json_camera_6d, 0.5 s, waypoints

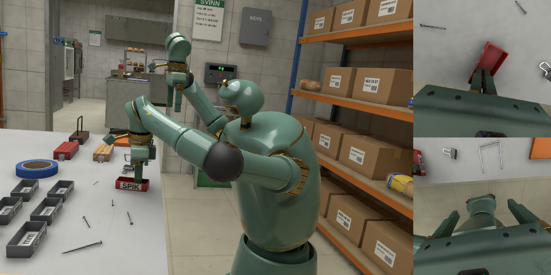R -119 -112 1138, -10 97 21, -32 -24 92, 110. L -197 132 913, -9 97 23, -21 -25 95, 5. Camera 1210, 10 -97 -21
{"right": {"position": [-0.119, -0.112, 1.138], "rotation": [-0.941, -0.022, -0.339, -0.324, -0.235, 0.916], "gripper": 0.110}, "left": {"position": [-0.197, 0.132, 0.913], "rotation": [-0.974, -0.039, -0.224, -0.207, -0.248, 0.946], "gripper": 0.005}}

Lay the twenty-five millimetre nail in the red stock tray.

{"right": {"position": [-0.119, -0.112, 1.138], "rotation": [-0.941, -0.022, -0.339, -0.324, -0.235, 0.916], "gripper": 0.110}, "left": {"position": [-0.195, 0.108, 0.908], "rotation": [-0.969, -0.042, -0.242, -0.224, -0.247, 0.943], "gripper": 0.008}}
